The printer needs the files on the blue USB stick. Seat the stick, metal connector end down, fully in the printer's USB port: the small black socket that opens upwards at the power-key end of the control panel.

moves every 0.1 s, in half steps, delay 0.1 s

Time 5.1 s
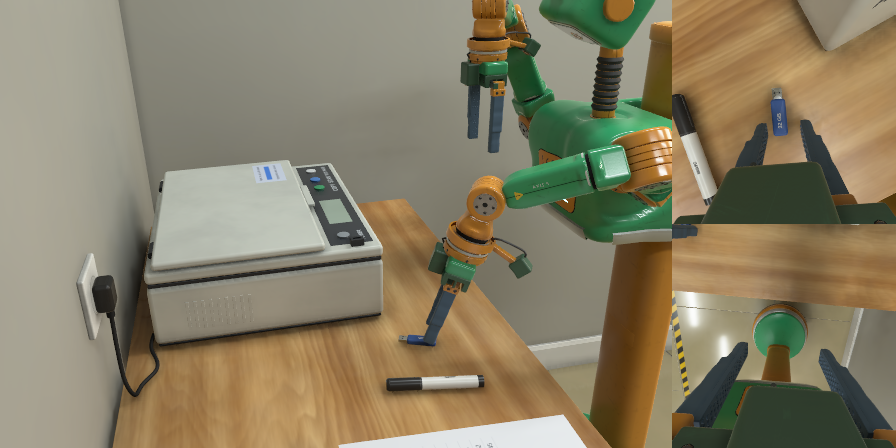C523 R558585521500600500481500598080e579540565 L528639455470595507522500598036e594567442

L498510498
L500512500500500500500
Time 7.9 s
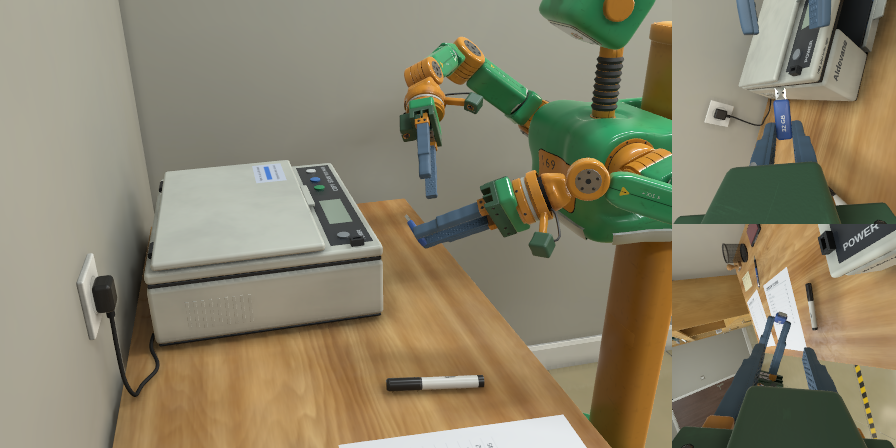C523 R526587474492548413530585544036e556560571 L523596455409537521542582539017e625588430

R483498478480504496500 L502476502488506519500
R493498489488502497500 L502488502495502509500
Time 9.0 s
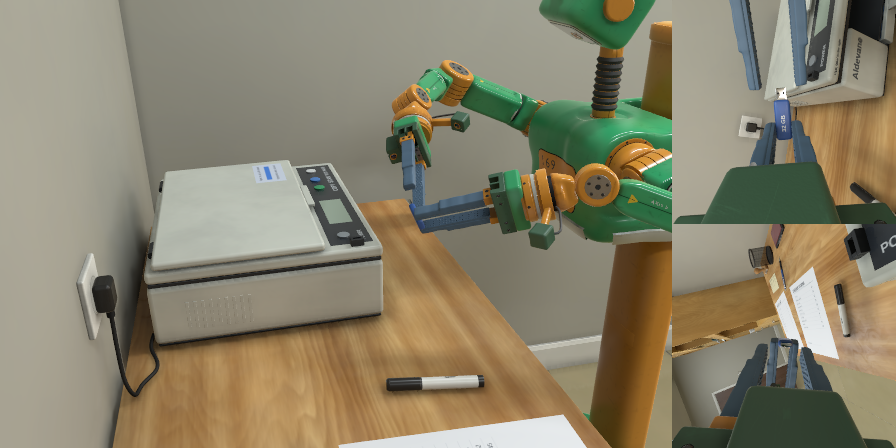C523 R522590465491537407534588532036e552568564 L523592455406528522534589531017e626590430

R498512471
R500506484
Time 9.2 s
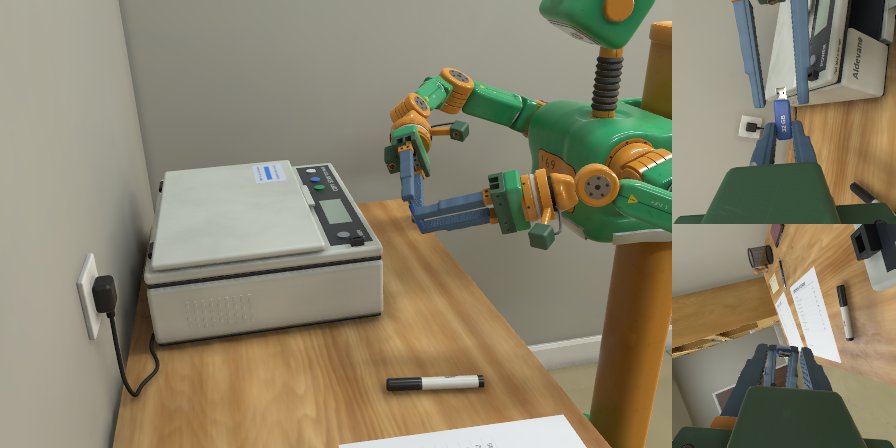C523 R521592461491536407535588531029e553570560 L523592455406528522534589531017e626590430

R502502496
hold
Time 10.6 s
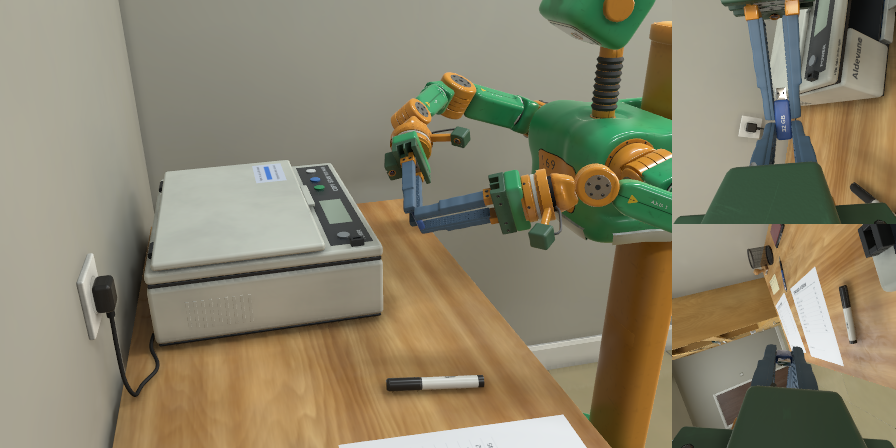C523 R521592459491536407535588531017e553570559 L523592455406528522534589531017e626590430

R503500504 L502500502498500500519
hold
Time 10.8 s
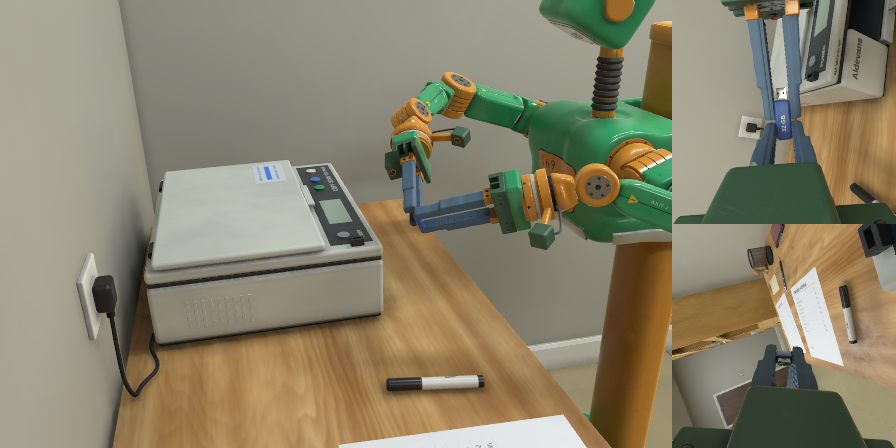C523 R521592459491536407535588531017e553570559 L523592455406528522534589531017e626590430

hold
hold
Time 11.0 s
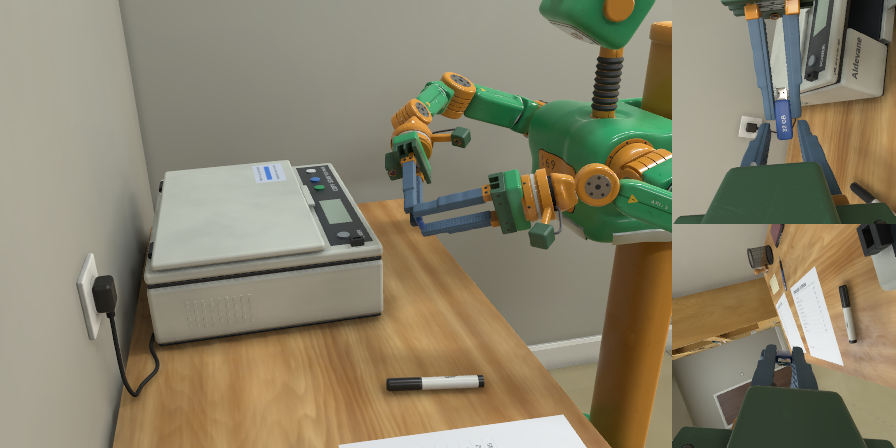C523 R521592460491536407535588531017e553570560 L523592455407528522534589531036e626590430

L504498502502500502500
L514494500508500501500
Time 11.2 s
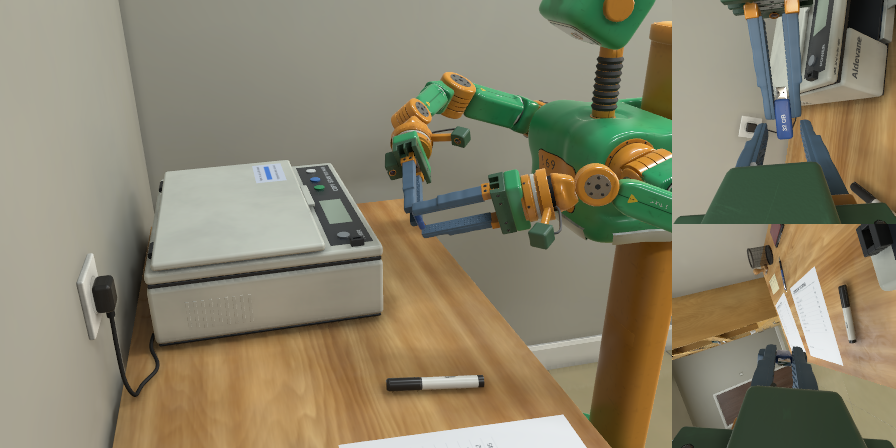C523 R521592460491536407535588531017e553570560 L523592455407528522534589530036e626590430

L529490498514500500500
L545484496524498499500
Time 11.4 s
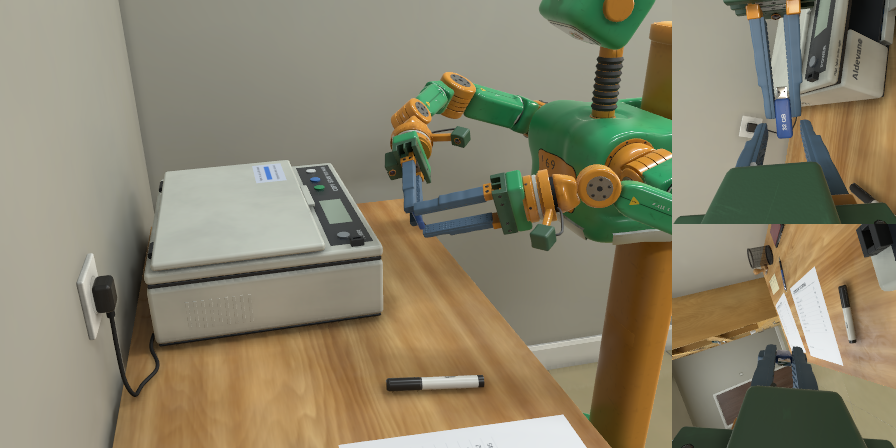C523 R521592460491536407535588531017e553570560 L524592455406527522533588533036e626592431

R501498504498500500500 L551478496536498498500e523552513
R501496508496500498500 L541476509551500496500
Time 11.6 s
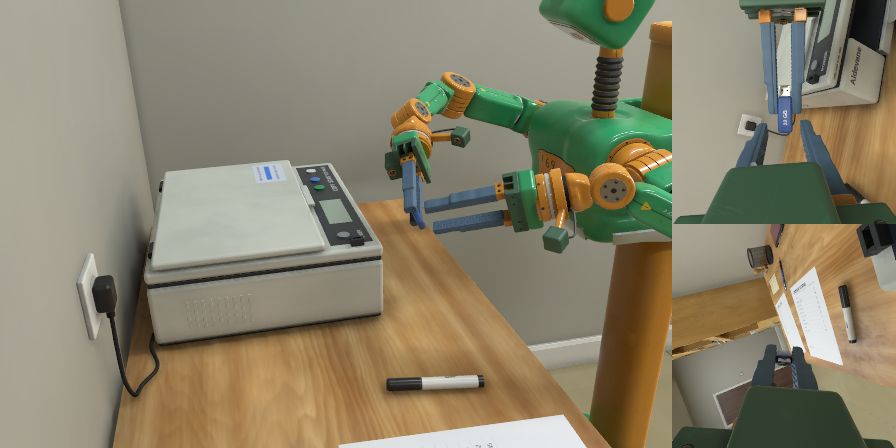C523 R521592460491536407535588531017e552571560 L530589454406524525533584544036e630601432

R500492516493502493500 L523478523565502494500
R499488524487504488500 L508478531570502491500
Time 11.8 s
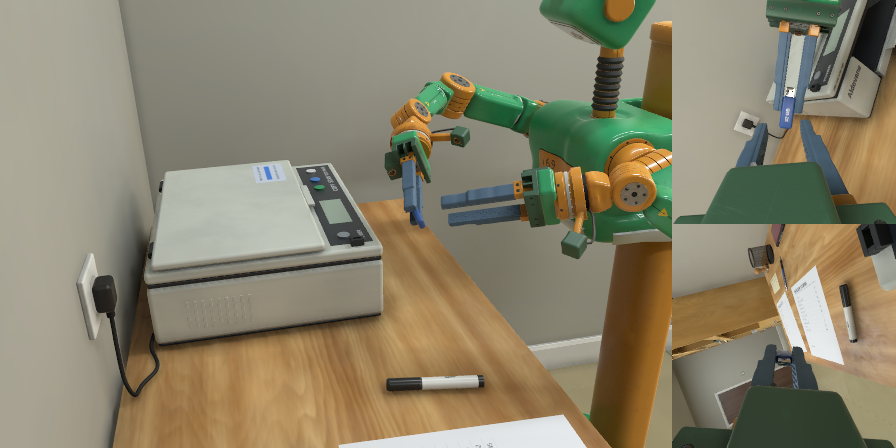C523 R521592460491535407536588529017e552571562 L534587455407520530534572560036e631604433

R498484530482504484500 L500480536572504489500
R497480538478502479500 L493482539572508489500
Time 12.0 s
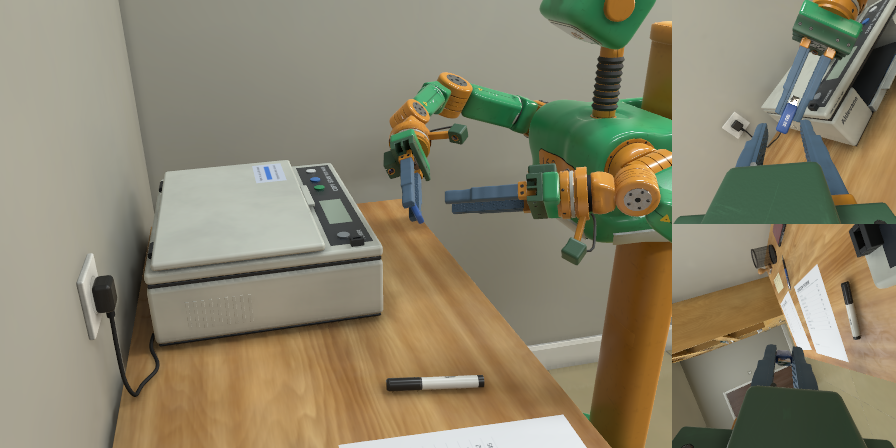C523 R520591462491532406540588526017e551571564 L534585457407516534536558573036e631604433

R497476544473502476500 L489482541570510487500
R496474550469500472500 L487482541568510484500
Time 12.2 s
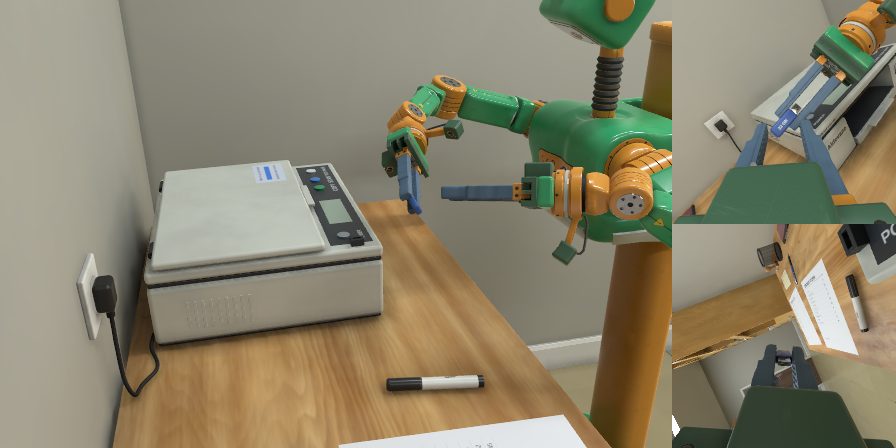C523 R520589466492525403547587518017e550574569 L533584461409509540540534585036e630604433

R493470556468498468500 L487482543569512482500
R493468558468498468500 L485484542569514482500
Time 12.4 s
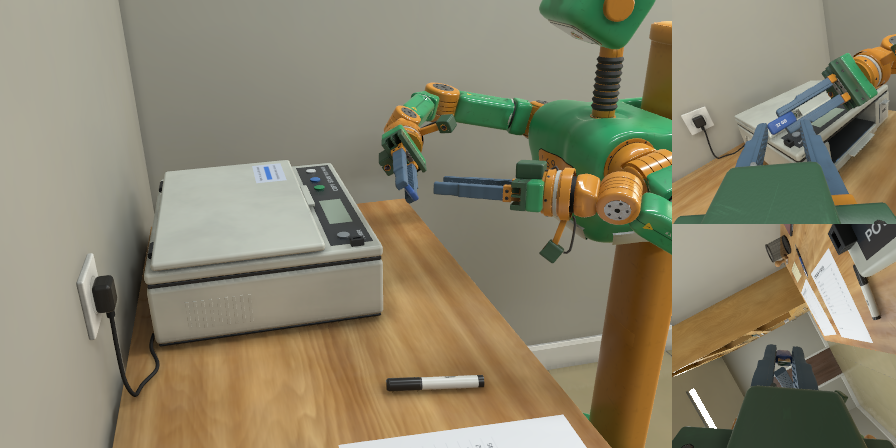C523 R519585473494512401558581506017e548582578 L531581467411502546546503589036e628601432

R495470556468496468500 L485484540567516480494
R496472552469494470500 L485484536563516478500
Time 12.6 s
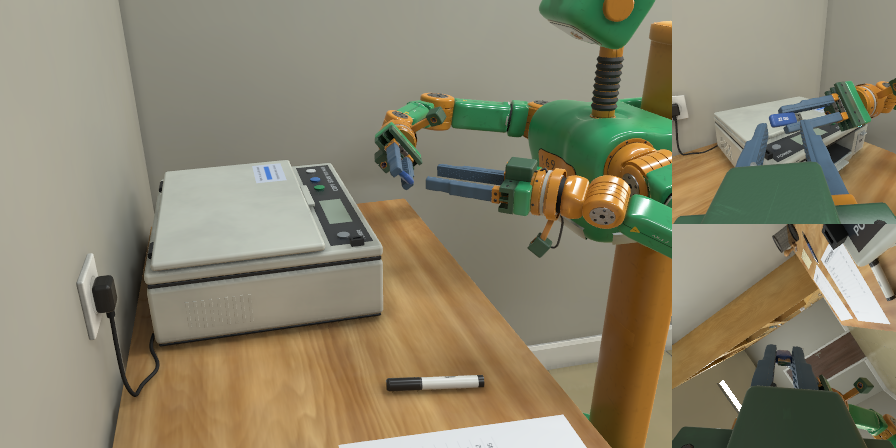C523 R518582479495501400567574497017e548587583 L529579472414495551551477583034e626599431

R496476546473494472500e503536523 L486486533559516479500
R497480538478494479500 L489488527551516482500
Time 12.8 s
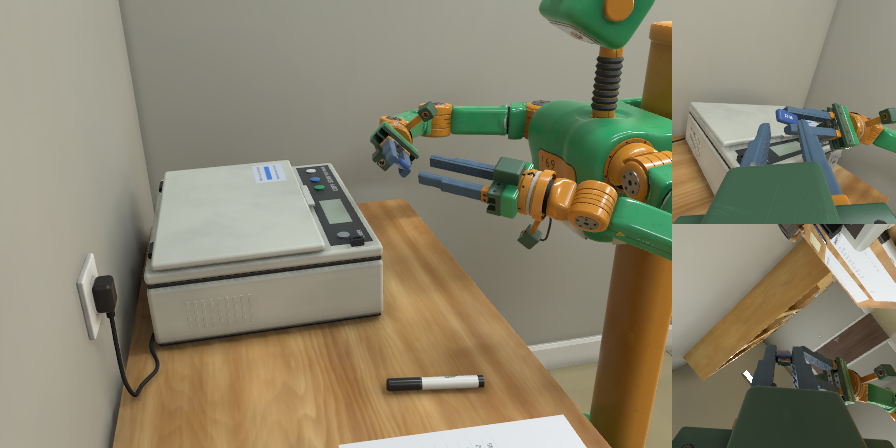C523 R517579484496491401575565491017e548591586 L527578476417490555553454571030e623598431

R498484530484494484500 L493490525540516485500e469530504
R499488522487496488500 L495494522528512487500
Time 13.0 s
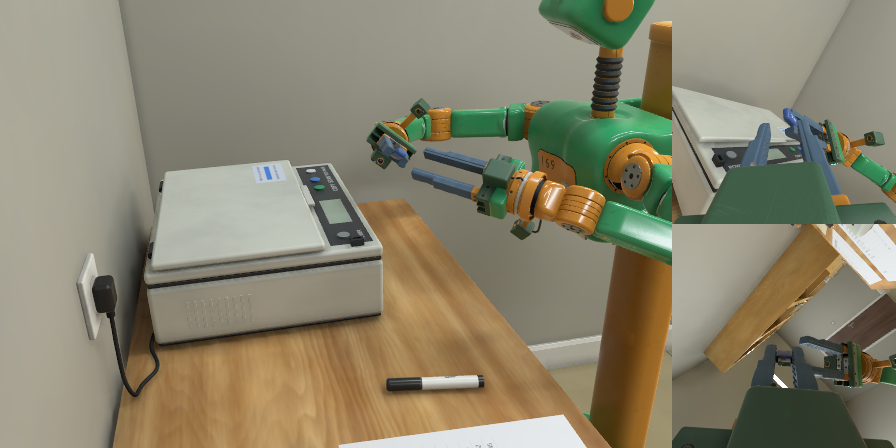C523 R517578488497484401580559488017e549593588 L525576479420485558554439558030e620601431

R500492516491496493500 L498496516519508492500
hold
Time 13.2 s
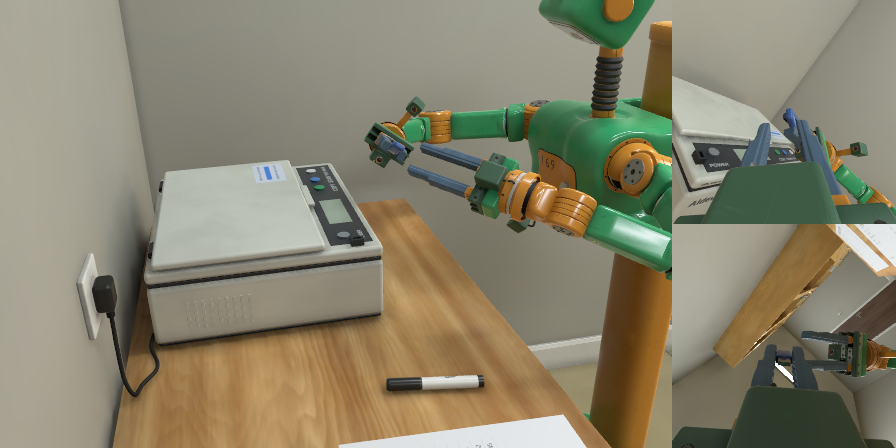C523 R516577490498480402583555487017e549595588 L524575481422483560553432550030e618602432

hold
R504498502
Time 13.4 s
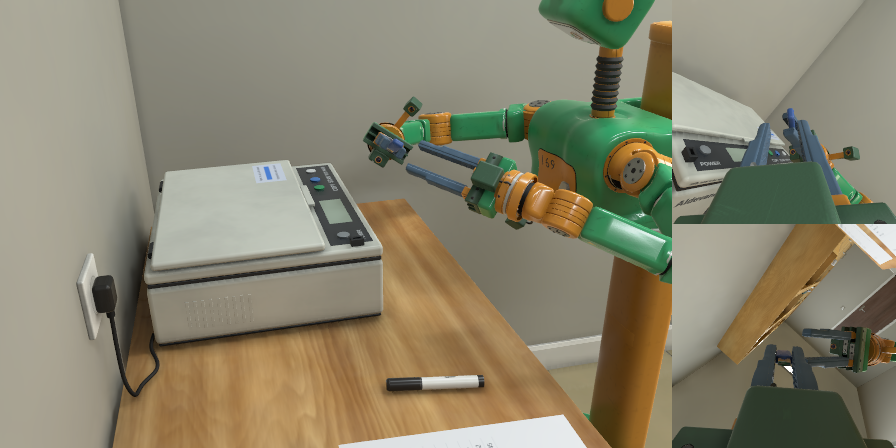C523 R516576490499479402583554487017e549595588 L524575481422481560553430547030e618602432

hold
L501498504500500500500
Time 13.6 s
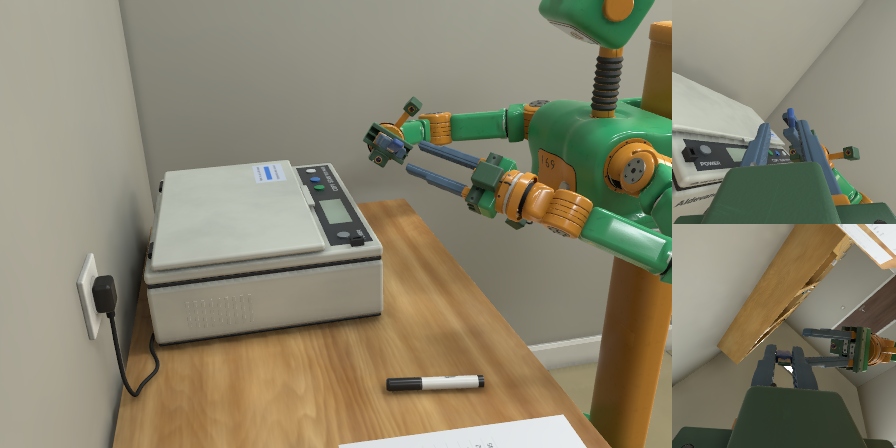C523 R517576490499479402583554487017e549595588 L524575481422482560553430548030e618602432

L497494512
L489490521500500498500
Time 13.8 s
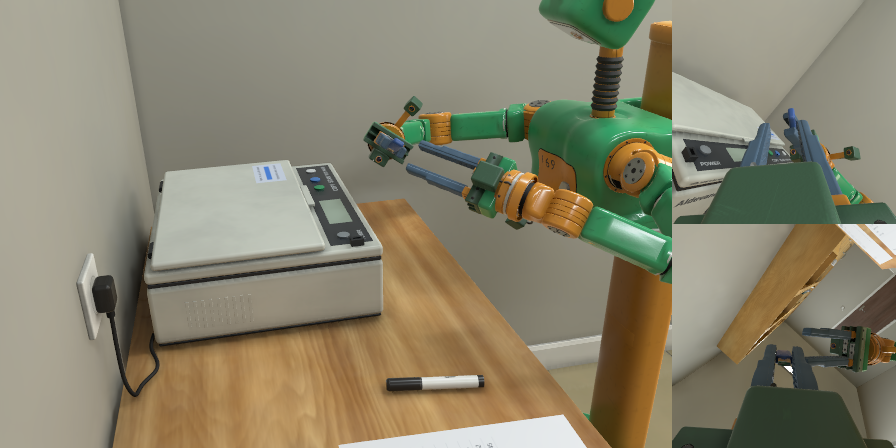C523 R517576490499479402583554487017e549595588 L524575482422482560553430547030e617602432

L478486530502500498500
L471484535502502500493
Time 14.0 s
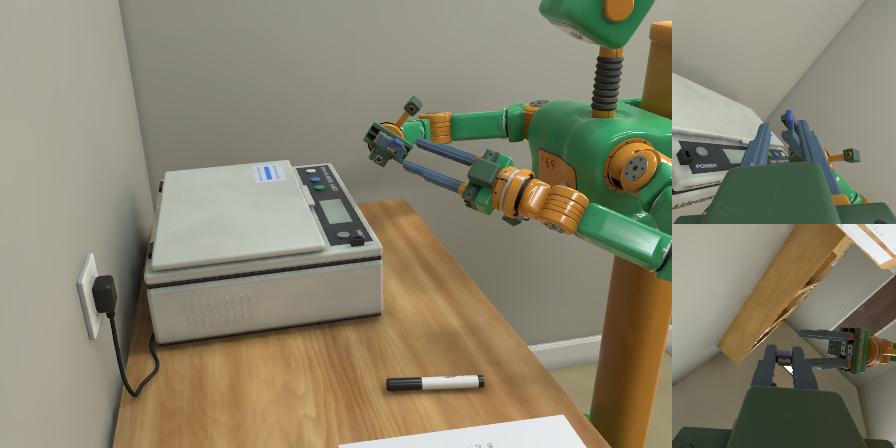C523 R517576490499479402583554487017e549595588 L523574484422482560553430547030e616601431

L472486531502502500500
L479492522
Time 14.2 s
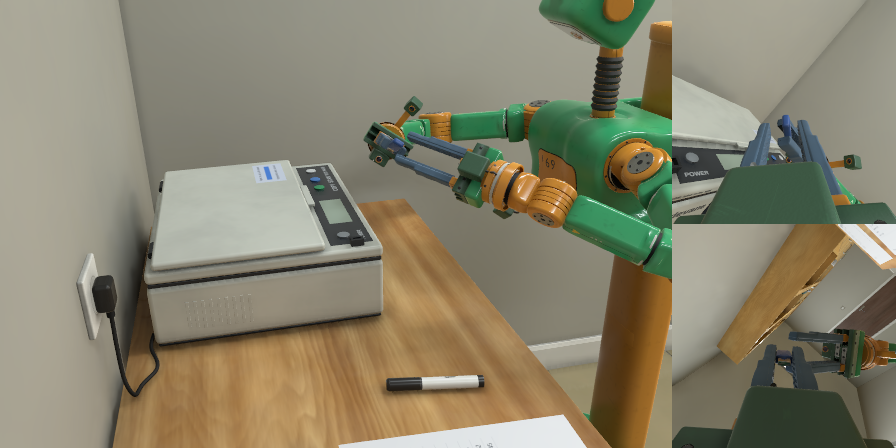C523 R516576490499479402583554487017e549595588 L519572488423482561553429546023e609598432

L491496511
hold
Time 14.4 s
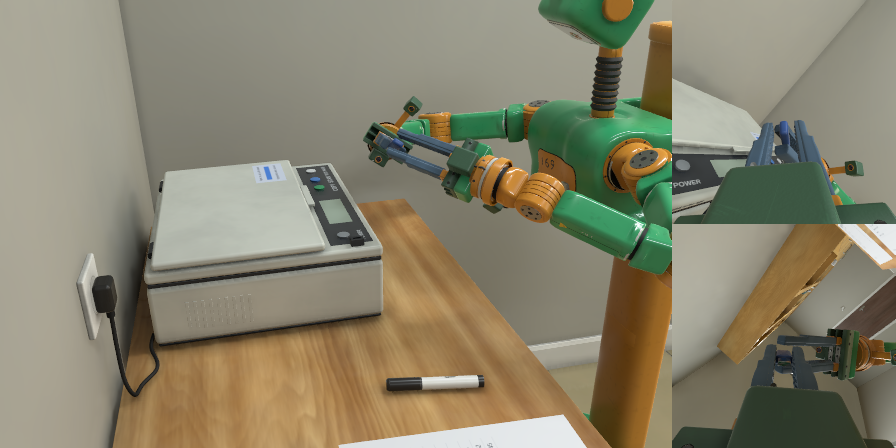C523 R516576490499479402583554487017e549595588 L516572490423482561553429546023e607597432

hold
L502500502500500500477
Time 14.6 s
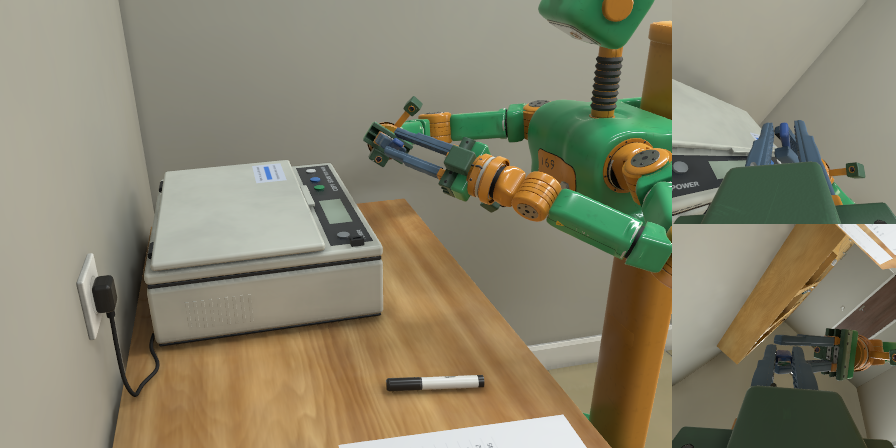C523 R517576490499479402583554487017e549595588 L516572490423482561553429546023e607597432

L502500502
hold
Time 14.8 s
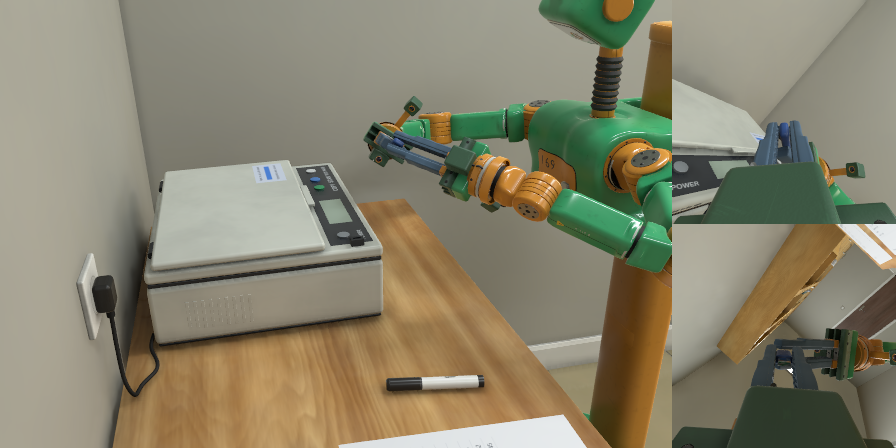C523 R516576490499479402583554487017e549595588 L516572490423482561553429546008e607597432

hold
hold
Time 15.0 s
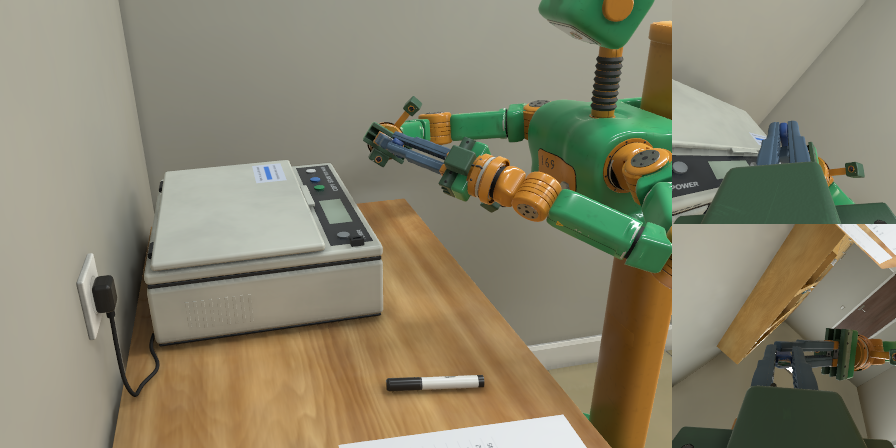C523 R516576490499479402583554487017e549595588 L516571490423481561554429546008e607597432

hold
R502500500500502500519
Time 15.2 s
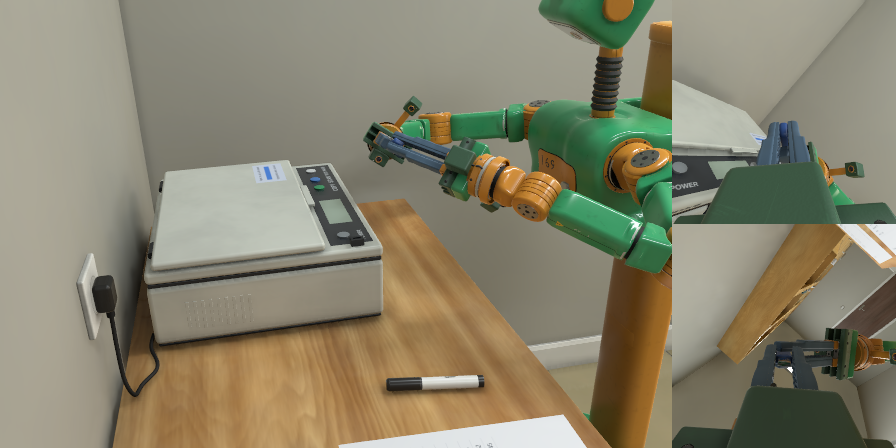C523 R517576490499479402583554487017e549595588 L516571490423481561554429546008e607598432

hold
hold
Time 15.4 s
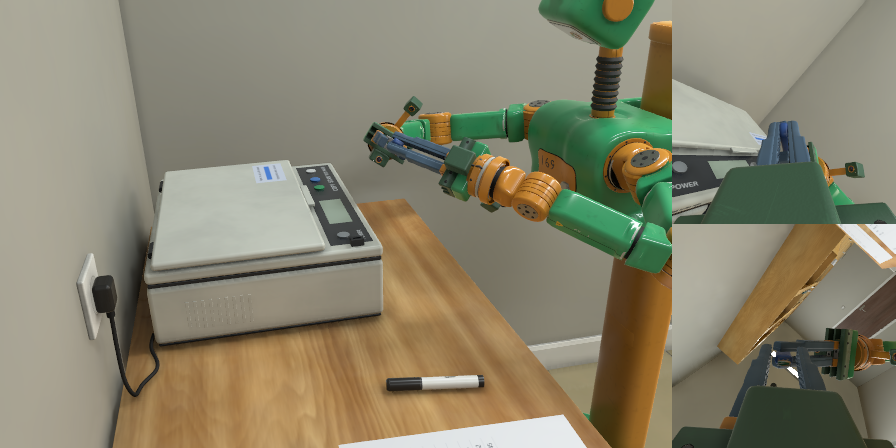C523 R516576490498479402583554487036e549595588 L516572490423482561553429546008e607597432

hold
R501500508
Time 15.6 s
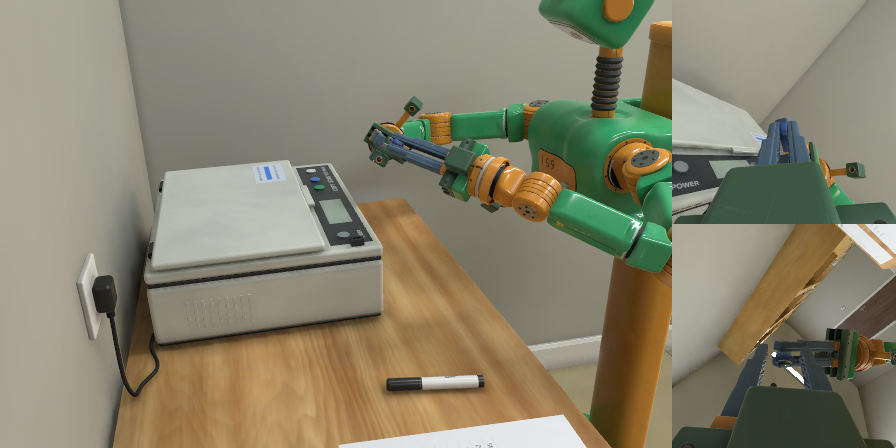C523 R516576490498479402583554487036e549595588 L516572490423482561553429546008e607597432

R502502518
R504506535 L500502504496498498500
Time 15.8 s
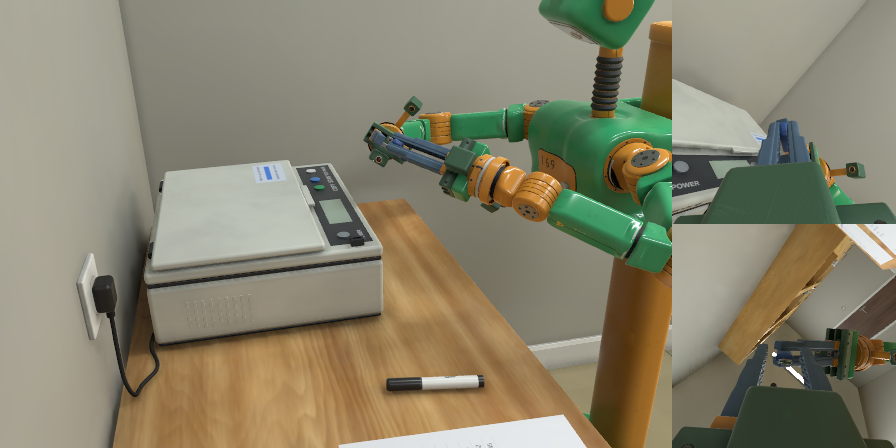C523 R516576492498479402583554487036e550595590 L516572490423482561553429546008e607597432

R504510549 L496506501493494495500
R504510551 L494508497489492493500
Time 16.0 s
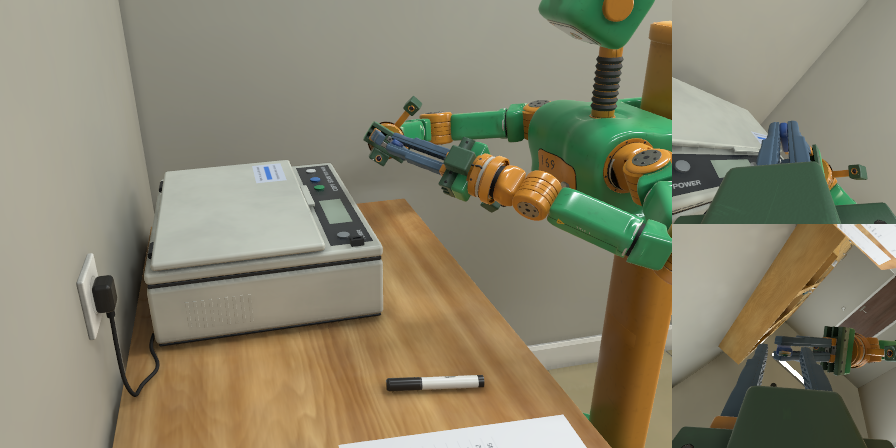C523 R517578497498479402583554486036e551596594 L516572490421485560551429549008e608594431

R503508543 L493510493487490488500
R502506534 L491514493486490486500
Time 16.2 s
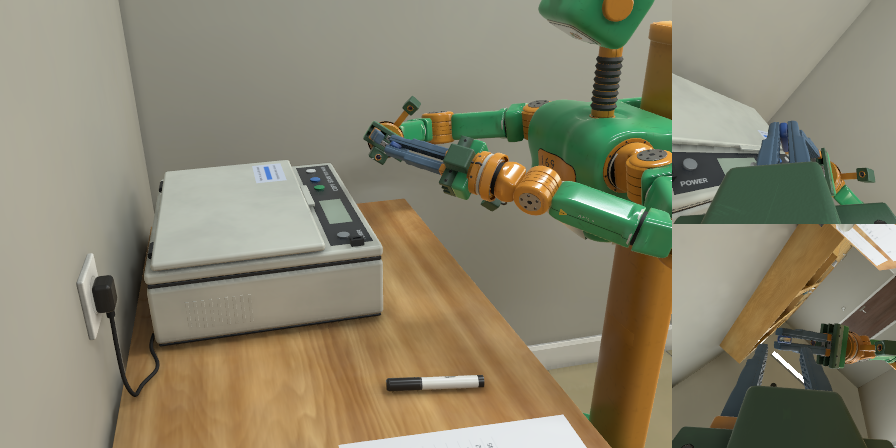C523 R517579501498479402583554486036e553597597 L515574490419491558547430554008e608589431

R502506531 L487518490484486486500e498466502
R503506527 L480524485474480479500e483474506
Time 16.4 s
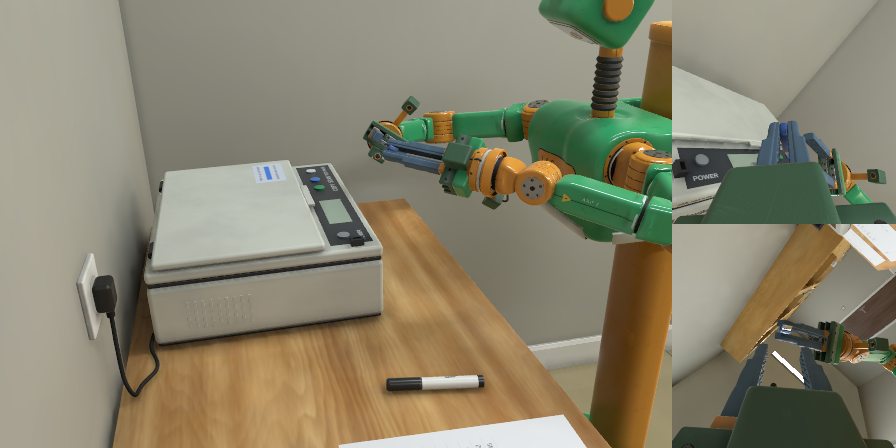C523 R517579505498479402583554487036e554597599 L513576488416499554540432561008e608585431

R503504521 L474528481467476472500e470474510
R502502512 L472534480464476467500
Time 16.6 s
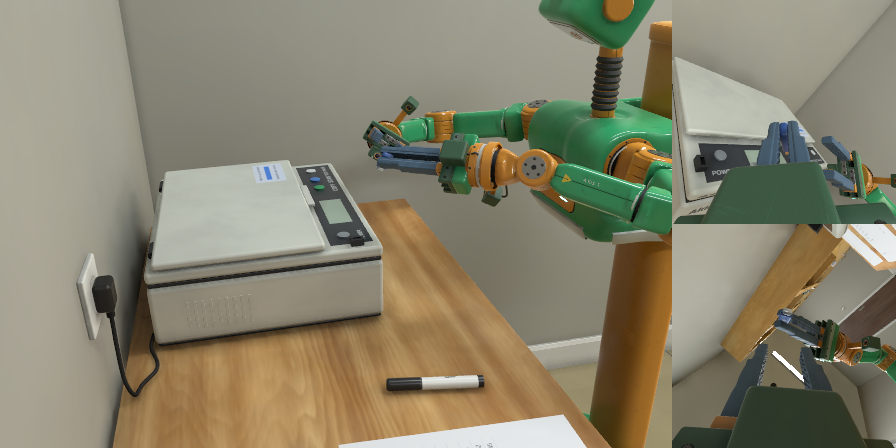C523 R517580507498479402583554487036e554597600 L511578487413510548531435569008e607584432

L473536476462478467500
L475536475462478467500
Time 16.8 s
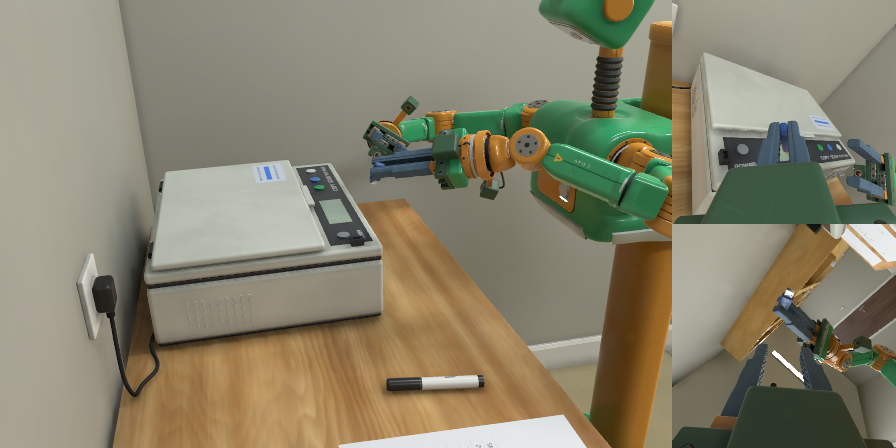C523 R517580508498479402583554487036e555597601 L507583483411530535514445582008e601579434

L475534475462480465500
L475534475462482465500
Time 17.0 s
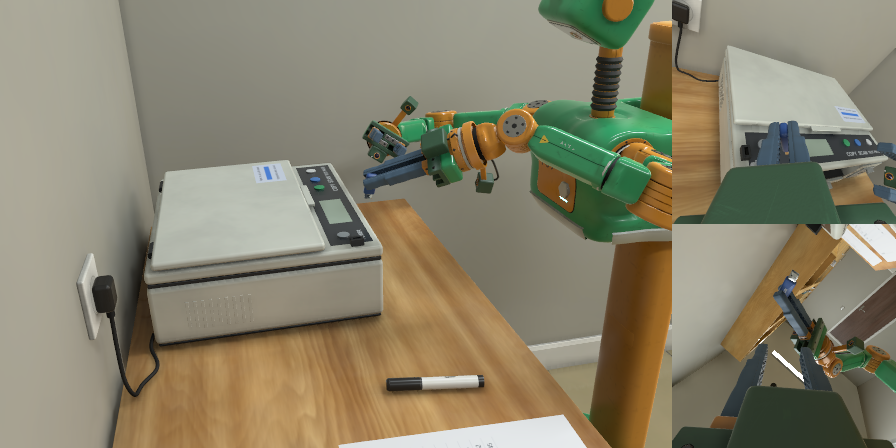C523 R517580507498479402583554487036e555597601 L504586480414545523501456590008e596575438

L477530477464484467500
L480526479471486472500
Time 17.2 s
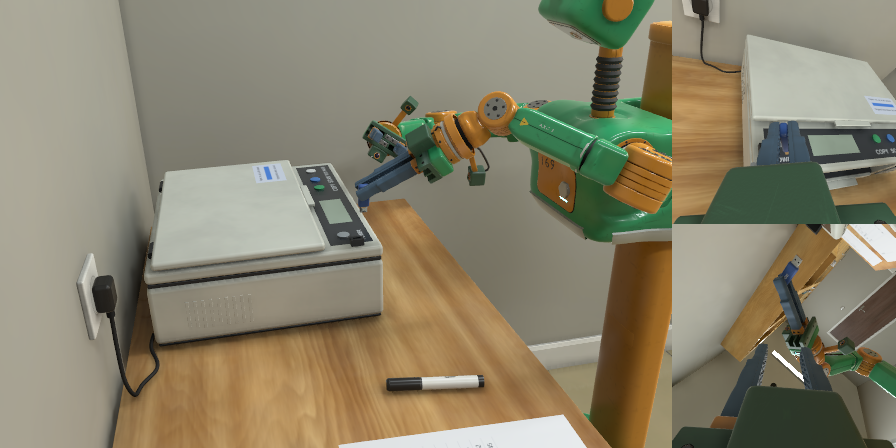C523 R517580507498479402583554487036e555597601 L501590477420558511490470595008e590571443

L486520484477488477500
L491514489484492484500
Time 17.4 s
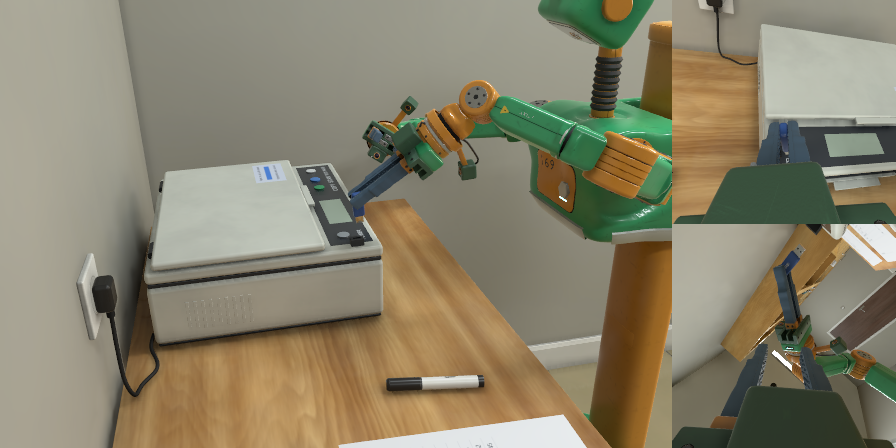C523 R517580507498479402583554487036e555597601 L499592475425566501483479596008e585568447

L495508493491496491500
hold
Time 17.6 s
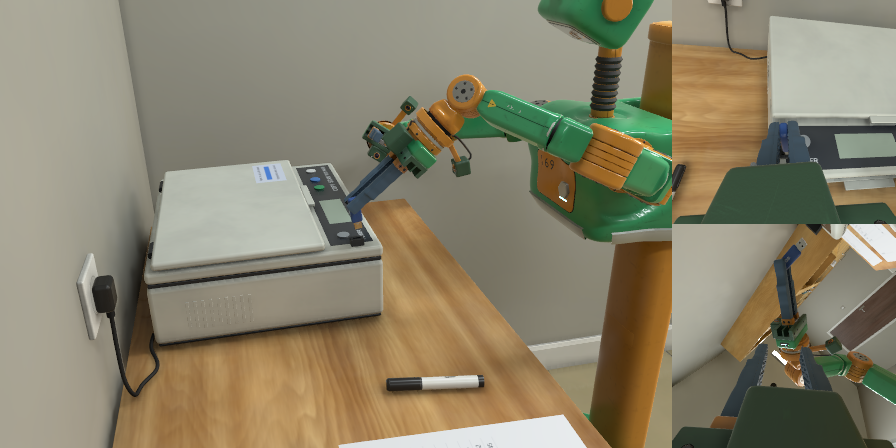C523 R517580508498479402583554487036e555597601 L498593475428569497481484597008e583567450

L502500498498500500500
hold
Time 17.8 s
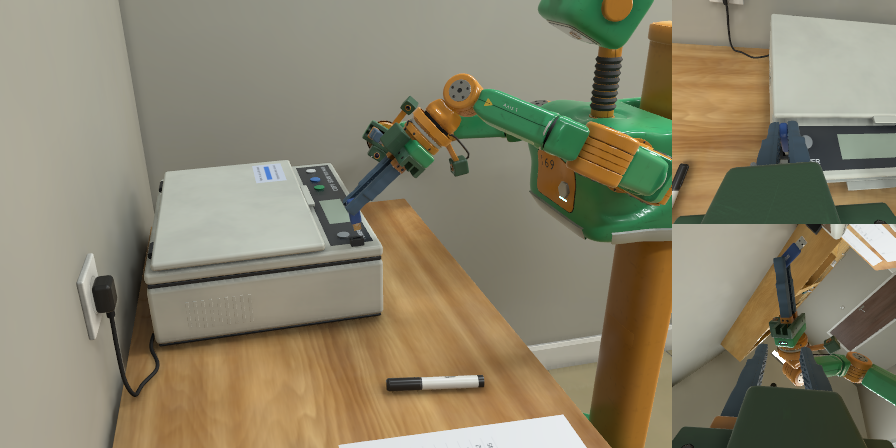C523 R517580508498479402583554487036e555597601 L498593475428569497481484597008e583567450

L502500500500500500500
hold
hold
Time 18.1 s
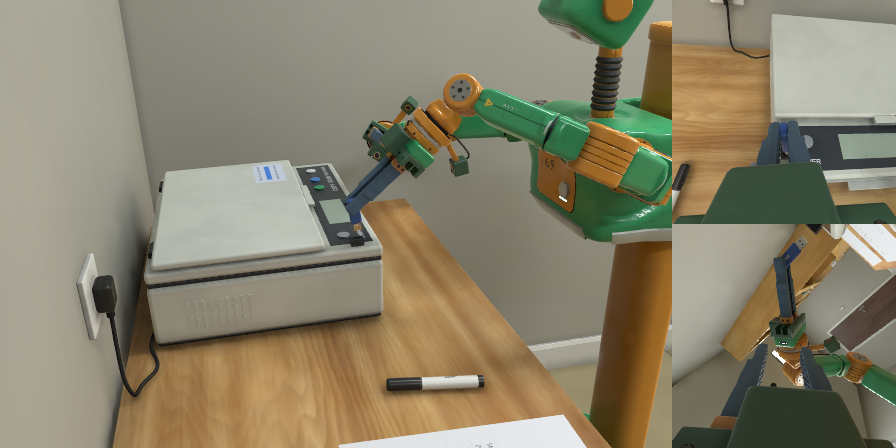C523 R517580508498479402583554487036e555597601 L498593474428569497481485597008e583567450

hold
R502498498
L504500499
hold
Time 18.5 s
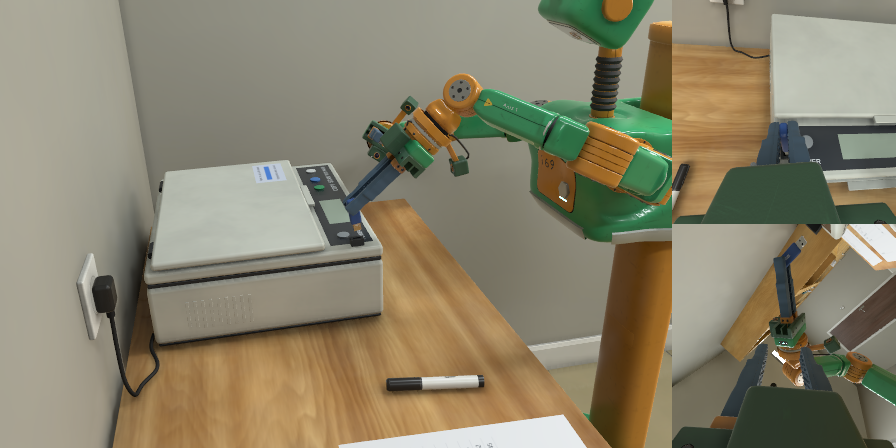C523 R517580507498479402583554487036e555597601 L498593474428569497481485597008e583567450

hold
hold
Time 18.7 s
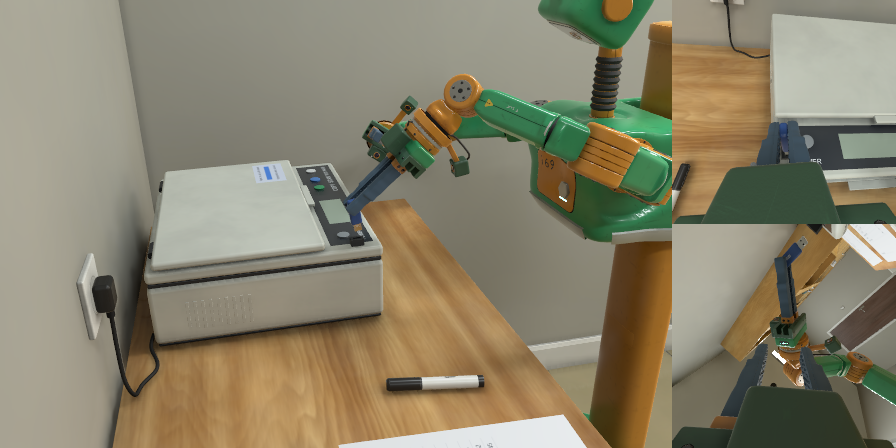C523 R517580507498479402583554487036e555597601 L498593474428569497481484597008e583567450

L501504504496500500500
L503510504494502499500
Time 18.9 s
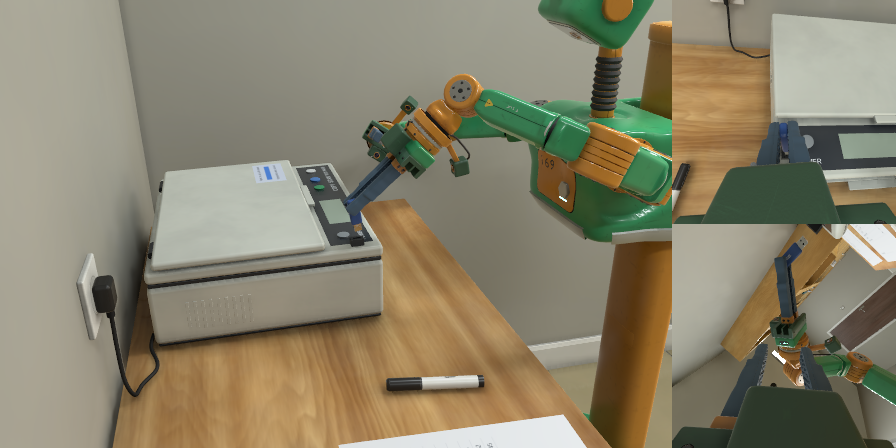C523 R517580507498479402583554487036e555597601 L498593474428569496481486597008e583567450

L503512504
L504510502
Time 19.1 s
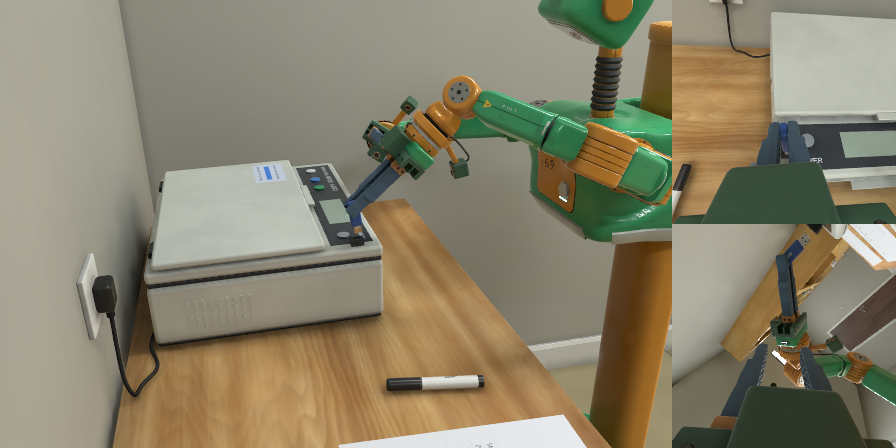C523 R517580507498479402583554487036e555597601 L498594475428569496482487597008e583568450

L502508500
L502508498e500496502
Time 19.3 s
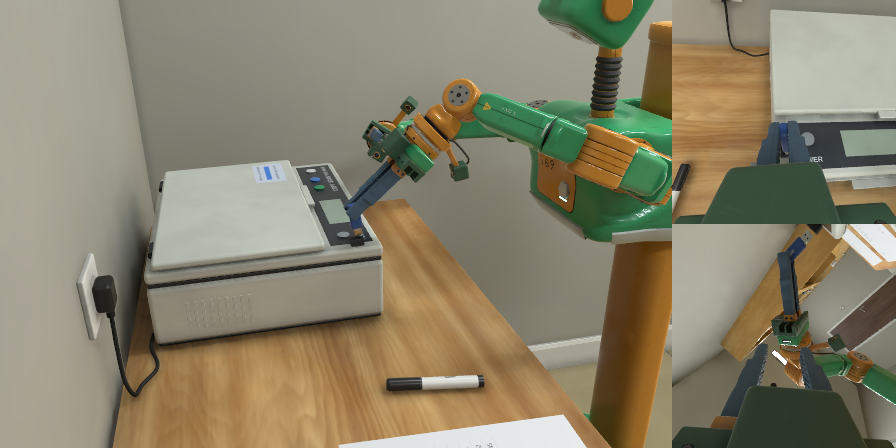C523 R517580507498479402583554487036e555597601 L498595475428569496482487597008e583568450

L502506498
L502502500
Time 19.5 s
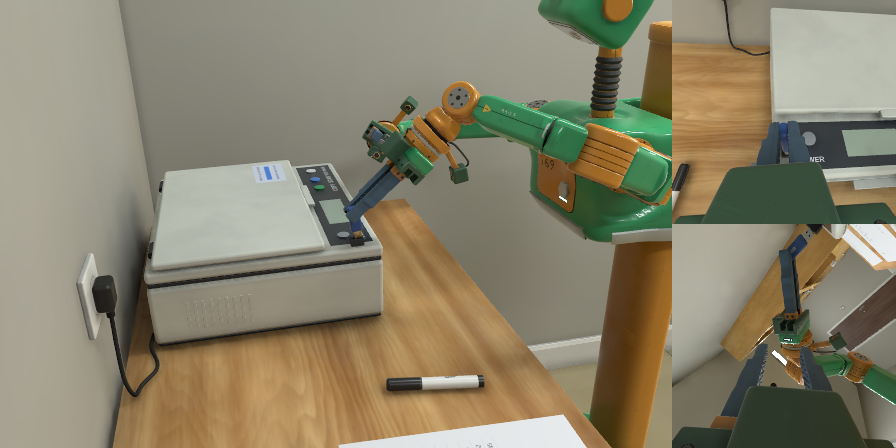C523 R517580507498479402583554487036e555597601 L498596475428569496482487597008e584567450

L500502500
L498502498
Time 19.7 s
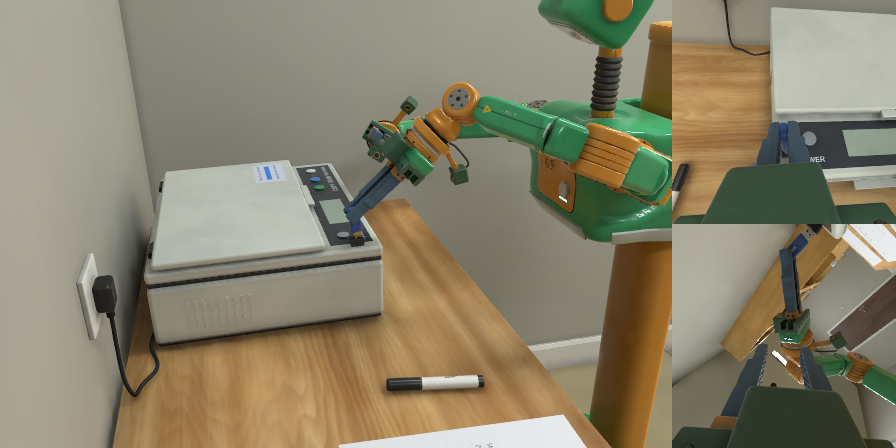C523 R517580507498479402583554487036e555597601 L498596475428569496482487597008e583567450

L498502500498500502500
L498502500494500503500
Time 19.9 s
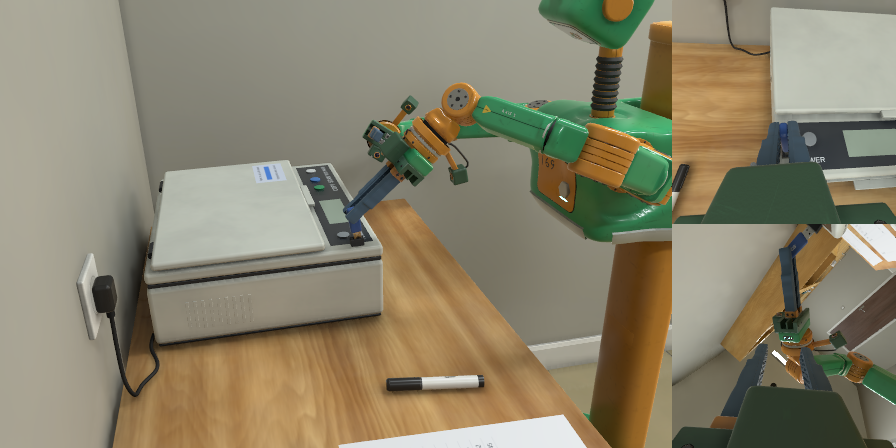C523 R517580507498479402583554487036e555597601 L498596475428569495482488598008e583567450

L502502502487498508500
L505502505480498516500
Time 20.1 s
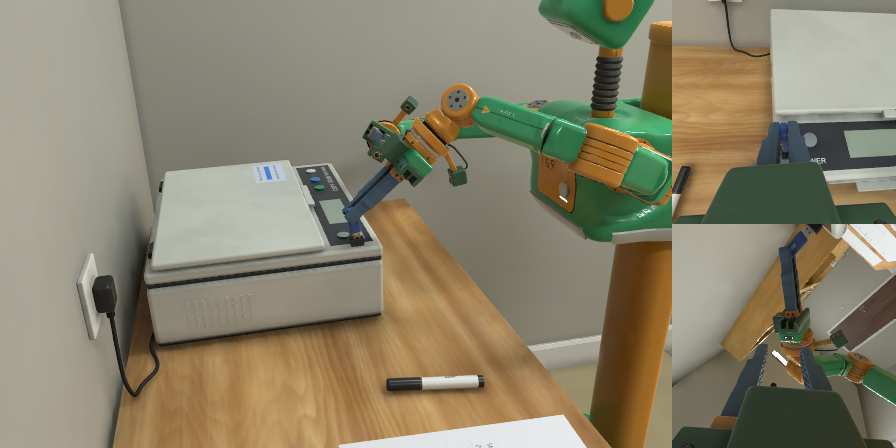C523 R517580507498479402583554487036e555597601 L498596475426567492481492598008e583567450

L507504507478500517500
L509506507480500516500
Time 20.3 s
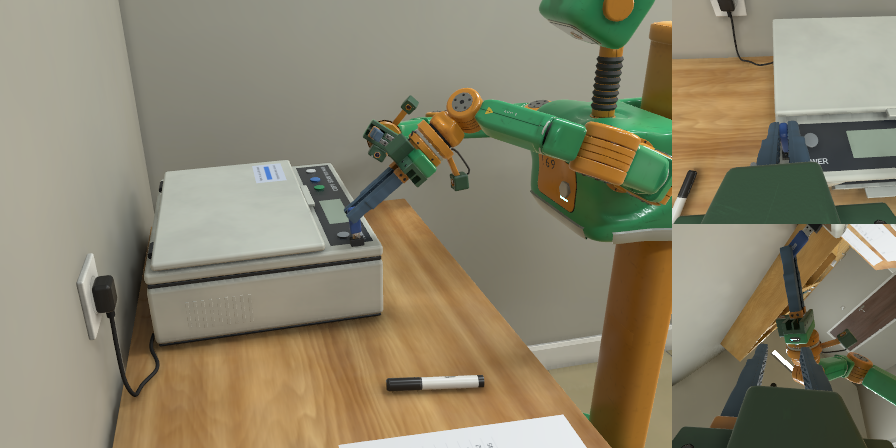C523 R517580508498479402583554487036e555597601 L498596476422562487481497598008e583567450

L507504505489500509500
L506500503496500503500
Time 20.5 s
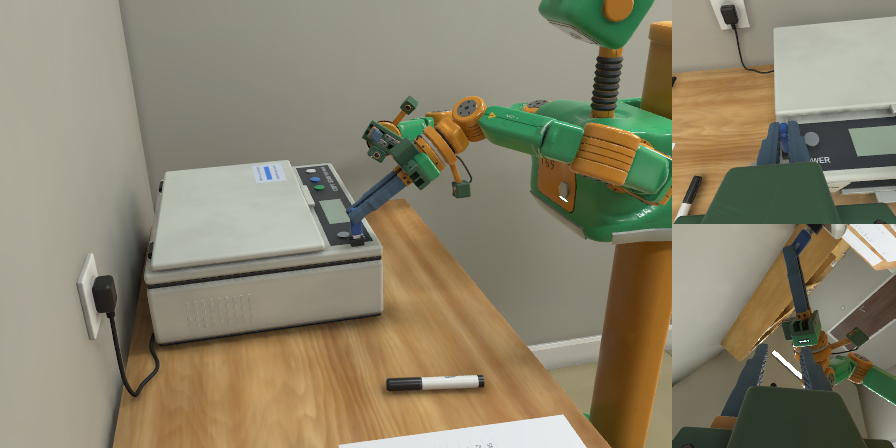C523 R516580507498479402583554487036e555597601 L499597476419556483481503598008e584567450

hold
hold
